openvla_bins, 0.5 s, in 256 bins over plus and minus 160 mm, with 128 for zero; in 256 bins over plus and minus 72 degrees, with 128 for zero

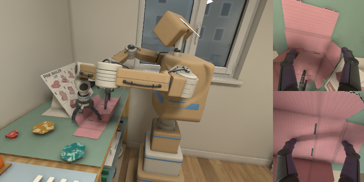R -224 93 1070, -14 92 36, 1 -36 93, 126, tips 0 -72 146, 0 76 144. L -287 158 801, -10 83 55, -99 -3 -15, 126, tips 0 74 146, 0 -73 147. Base. Camera 530, 8 -92 -37

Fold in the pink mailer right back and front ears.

128 128 128 128 128 128 236 128 128 128 128 128 128 127 127 129 128 130 128 255 128 128 128 128 128 128 128 128 128
